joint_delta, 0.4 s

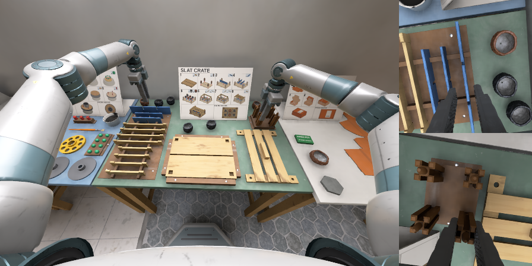R joints 84 45 -85 80 -95 90 -53, 695 -347 82, 0 0 -100, -100 3 0, 27. L joints 94 24 -101 42 -81 87 -74, 811 315 123, 0 0 -100, 100 -3 0, 30. Torso joints 686. Base. Head 0 49. Camera 136 -1 584, 66 0 -75, 0 -100 0

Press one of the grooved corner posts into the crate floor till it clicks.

R559496503592542553598473 L502500500499501502499500 T497 B500500500
